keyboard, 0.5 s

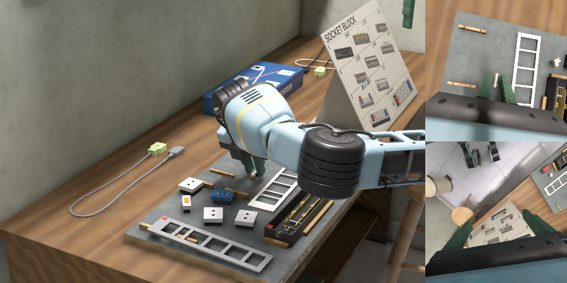R 474 409 1512, 0 100 0, -85 0 -52, 110. L 88 689 1335, 23 90 36, 84 1 -54, 18. Base. Camera 733, 0 42 91, 100 0 0

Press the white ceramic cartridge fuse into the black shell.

L> x18
